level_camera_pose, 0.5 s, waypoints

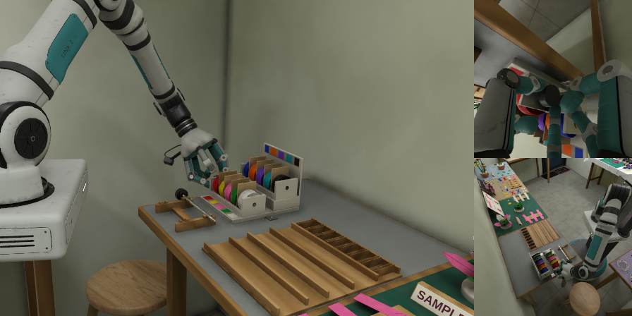R -33 406 1189, 58 77 -27, 78 -42 46, 25, tips 0 -31 143, 26 -8 109, 9 12 148, -6 14 148, -26 -9 108. Base. Camera 448, 1 28 96, 100 -4 0
R492602547558577473578458546025t500500500i500500500m500500500r500500500l500500500 B500500500

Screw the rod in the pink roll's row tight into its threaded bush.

R491599547558577473578458546020t500490503m495489493r498489497
